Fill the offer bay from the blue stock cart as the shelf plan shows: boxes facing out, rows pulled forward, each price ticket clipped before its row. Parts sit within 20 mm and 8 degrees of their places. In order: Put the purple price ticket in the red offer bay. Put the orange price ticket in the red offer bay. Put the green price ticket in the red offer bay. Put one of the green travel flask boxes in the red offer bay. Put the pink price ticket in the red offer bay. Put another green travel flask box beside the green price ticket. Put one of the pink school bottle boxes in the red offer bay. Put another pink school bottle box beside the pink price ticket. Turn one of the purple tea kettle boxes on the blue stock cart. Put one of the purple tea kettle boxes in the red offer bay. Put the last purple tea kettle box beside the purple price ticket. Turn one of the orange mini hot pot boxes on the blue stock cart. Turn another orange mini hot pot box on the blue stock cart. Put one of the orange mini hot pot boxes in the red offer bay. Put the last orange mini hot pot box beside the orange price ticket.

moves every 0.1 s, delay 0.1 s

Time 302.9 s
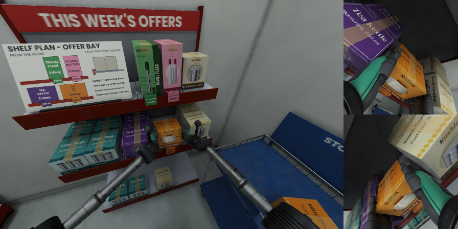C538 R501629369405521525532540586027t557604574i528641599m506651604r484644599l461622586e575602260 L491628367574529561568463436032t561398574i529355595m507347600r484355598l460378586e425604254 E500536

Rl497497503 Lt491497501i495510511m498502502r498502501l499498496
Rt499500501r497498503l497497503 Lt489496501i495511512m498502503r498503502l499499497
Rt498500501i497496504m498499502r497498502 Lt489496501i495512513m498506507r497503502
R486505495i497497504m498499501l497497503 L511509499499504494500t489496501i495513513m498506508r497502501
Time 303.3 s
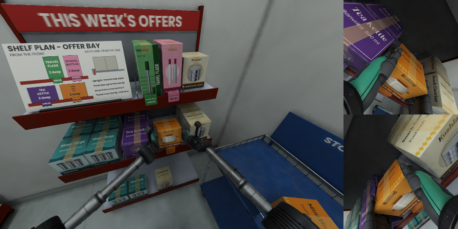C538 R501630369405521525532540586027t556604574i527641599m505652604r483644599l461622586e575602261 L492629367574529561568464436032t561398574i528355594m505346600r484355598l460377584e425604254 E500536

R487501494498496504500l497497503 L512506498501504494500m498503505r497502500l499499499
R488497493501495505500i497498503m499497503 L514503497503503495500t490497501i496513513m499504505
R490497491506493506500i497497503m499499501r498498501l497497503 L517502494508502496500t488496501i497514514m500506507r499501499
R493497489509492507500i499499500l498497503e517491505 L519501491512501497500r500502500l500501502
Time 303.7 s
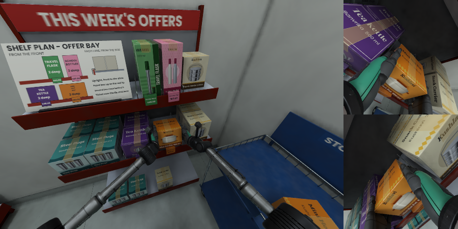C538 R501630368405520525531539587028t554604575i525642599m503652603r482645598l460623585e576602259 L492628366573529562569466436031t558397574i525355595m502346601r481356597l459377583e426605252 E500536

R495498488510493507500t501500500i500498502m501499501e507497500 L520502489513501498500t490497501l501502503e532513473
R495499489509493506500r501493506l499498502e490508490 L519503490513501498500m504507508r501502501l501501503e538512472
R494505491507494505500t501500500i501498502m502499501r500497501l499498502e477515485 L518510493510502498500i501516516r502502502l501501502e535509477
R492512494t501500500l500498502 L516517496t490497501m505507508l501502503
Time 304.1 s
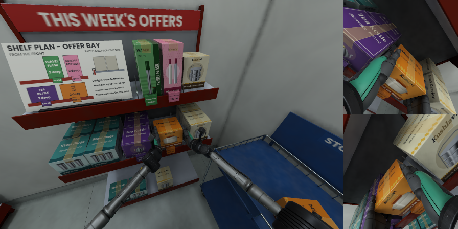C538 R503629365403512522525527593029t555604575i525643598m503653602r481645598l459623585e580600259 L494628364569522569572478434031t556396574i523354594m501345600r480356595l460378584e436609243 E500536

R491518495i501498502r500498500 L514522499i502517517r502502503l500501501
R490523497r500497501 L513527500501504495500t487496501m505508508l500500501
R490526498t500500501i500498502 L514530501t483495501i501518517r501502503
R501504506499500500500t498500501l490498502 L501504506499500500500t479493502r500502503
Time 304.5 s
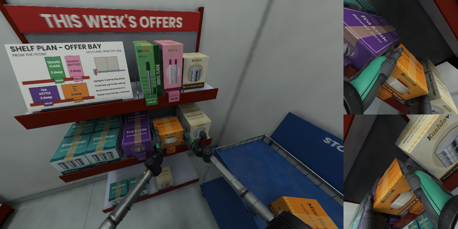C538 R504632366403510522524521595029t558604573i527643597m505654602r482645596l467623585e574604258 L495630364568521571573483434034t565400573i527354594m505346601r483356596l461378585e442611242 E500536

Rt497500502i499498502 L502502507t475492503m500508508r500502503
Rt496500502r500498503l487498501 Lt475493503i496519517m499507507r500502503l500500499
Ri500501499m500501499r500500502 Lt482495501m499503503r500500501
Rl490500498 Lr499499499
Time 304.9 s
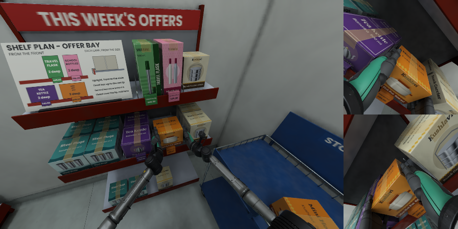C538 R503631365404512525527520594028t556604575i526641599m504652603r482642598l465621589e576603256 L493630364565526572576485437027t557397574i523358598m505350605r483358600l461378586e441610240 E500536

Rt499501500i500502498r500501500l490500498 L507506501502503496500m500502502r499497498
R502504501i500501499r501500501l490499498 L506506501i504515513r499497498
R502501501l490499498 L505504501m501501502
R503499501t501500499l490499497 L503502500t485496500m501501501
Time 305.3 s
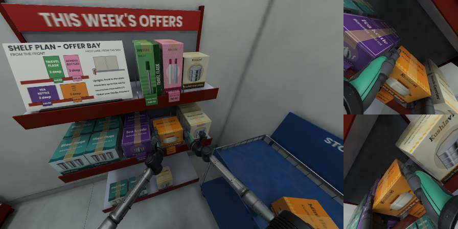C538 R503631366404511524526520595029t555604575i526643597m504653602r482644598l462621587e575603256 L493629364565525572576485437027t555396575i522358598m504350605r482355598l461377585e442611241 E500536

R503498501r500501500l491501496 L502501500t486496499i505514513r500499498
R502497501t501500500r500501499 L501500500t486496499i506514512m500501501
R502496500l493504495 L501499500t489497499i507513511m500499499
R502496500r500501498l494504495 L502499499t491497499m500497497r500499498
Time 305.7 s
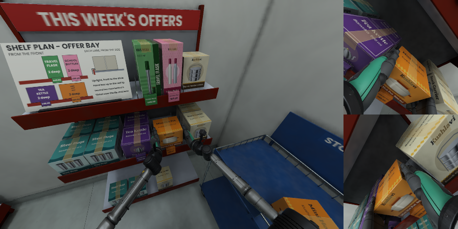C538 R503629365403511523525521595029t556604574i526643597m504653602r482646597l457620587e578602256 L492628363566524572575484436024t550395575i523359600m505351606r482356599l460377585e440610239 E500536

R502498499t501500500r500501499l495503495 Lt493498499i508511509m499496496
Rt501500500l497502496 Lt494498500i508511509
Rl499503496 Lt495499500i507509507
Rt498500500r500500499l500503497 Lt496499500i506508507r500497497
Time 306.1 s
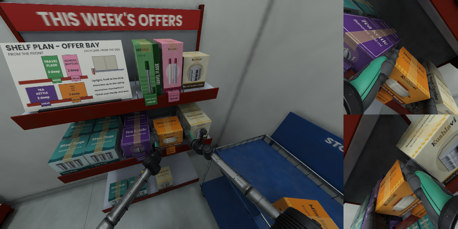C538 R503627365403510522524522595030t557604574i527643597m504654602r482645597l453620586e579602256 L492628363566523571575484436025t550394574i526361602m504347602r482357601l460377585e440610239 E500536

R502500500t500499500r500500499l501503497 L503501500t494498500i505507506
R502498501t499500500l502503498 Lt497499500i504506505r500497497
R502495501r500499499l503503497 Lt497499500r500498497
R503494501r500500498 L503500499t495499500i503505505
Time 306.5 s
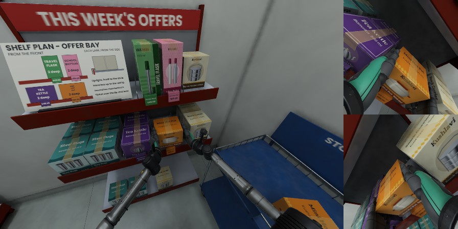C538 R504627365403510522524523594030t556603574i527643597m505654601r482645597l453621586e579602256 L492628363566523571575483436026t552395574i529361601m504346602r482355598l460377585e440610239 E500536

R503494500r501501497l506501500 Lt497499500
R502494501r501501496l504500501 L502499500t498500500i501504504r500499498
R503495501r501502495l503499502 L501498500i501502502
R504498501r500503496 L501497500t499500500i500501501e495498502
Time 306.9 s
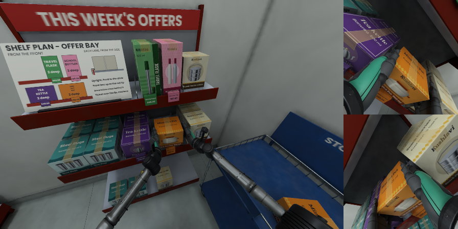C538 R505625365403510522524522594029t555604574i527643597m505654602r483645598l459624584e582600258 L492628363567523571574483435026t552395574i530361602m504346602r483356600l460377585e439610239 E500536

R504500501r499500500 Lt501500501i500499499
Rr499498503 L500498500t504501500i499498498
Rr500498503 Lt504501500i498497497r500497497
R501500500 Li497496496
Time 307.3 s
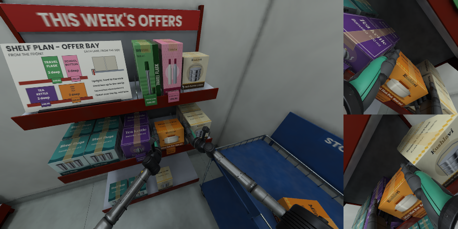C538 R506625366403510522524522594029t555604574i527643597m505654602r482645596l460623585e582600258 L493627363567522571574483435026t553395575i530361602m504346602r483358601l460377585e438610239 E500536

Li497496496r500497496
Lr500498497
R499497502498499499500 L500498501498500498500r500500499
R499494504494499498500 L500495502494500497500i500499499
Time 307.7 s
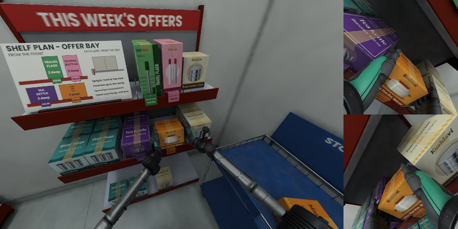C538 R506625366403510522524522594029t555604574i527643597m505654602r483645597l460623585e582600257 L493627363568522571574483435029t556396574i527356597m504346602r483354597l460377585e438610239 E500536

R499491505490498498500 L500491503491500495500i500499498r500501501
R499491506487498496500 L499490505488499494500
R497490507485498495500 L499490505486499493500
R497489509484499494500 L498488506484500493500i500499498
